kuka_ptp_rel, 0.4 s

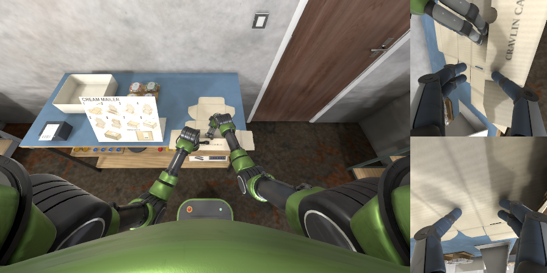R joints -15 16 69 0 -42 -146, 615 -26 822, 3 37 -93, -98 18 4, 66, tips 0 -40 146, 12 44 146, -12 42 147. L joints -23 0 97 1 -92 18, 530 52 867, 69 -9 -72, -72 5 -69, 44, tips 0 32 146, 12 -29 147, -12 -29 146. Torso joints 709. Base. Head 0 62. Camera 92 1 1696, 47 0 -88, 0 -100 0

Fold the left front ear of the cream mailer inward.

R: PTP_REL {A1 -0.09, A2 0.38, A3 -2.37, A4 -0.11, A5 2.02, A6 0.13}
R: GRIP(66.6)
R: SET_thumb({thumb_x 0.0, thumb_y -3.8, thumb_z -0.3})
R: SET_index({index_x 0.0, index_y -0.9, index_z -0.1})
L: PTP_REL {A1 -0.42, A2 -1.95, A3 2.14, A4 -0.88, A5 1.63, A6 -1.96}
L: GRIP(4.4)
L: SET_thumb({thumb_x 0.0, thumb_y -40.2, thumb_z -7.9})
L: SET_index({index_x 0.0, index_y 16.2, index_z -4.0})
L: SET_middle({middle_x 0.0, middle_y 16.1, middle_z -4.0})
SET_base({forward -0.4, left 0.0, turn_left 0.01})
